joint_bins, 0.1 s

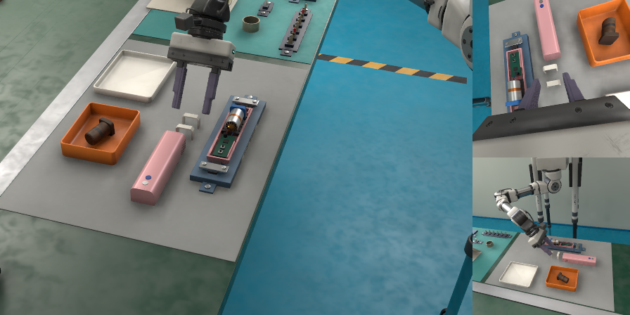R joints 59 87 -86 104 -65 66 -46, 746 74 46, 5 62 -78, 100 -8 0, 45. Torso joints 489. Base. Camera 493 1120 792, 12 -77 -63, -98 -18 3

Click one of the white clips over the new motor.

128 126 126 128 126 127 127 105 128 128 128 128
